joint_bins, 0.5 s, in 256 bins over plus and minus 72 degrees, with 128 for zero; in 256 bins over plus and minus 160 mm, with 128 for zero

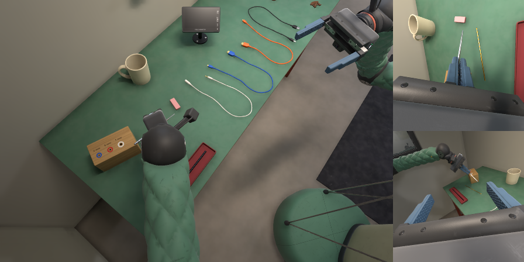R joints 37 32 -20 135 -111 62 5, 638 -52 326, 45 87 -19, 89 -46 -3, 110. L joints 87 59 -86 104 -97 54 -69, 869 288 169, 49 -37 -79, -73 31 -61, 4. Torso joints 603. Camera 633 446 737, 24 -33 -91, -80 -60 1

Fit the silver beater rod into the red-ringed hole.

129 128 128 128 128 128 129 255 143 120 115 119 103 153 109 0 125
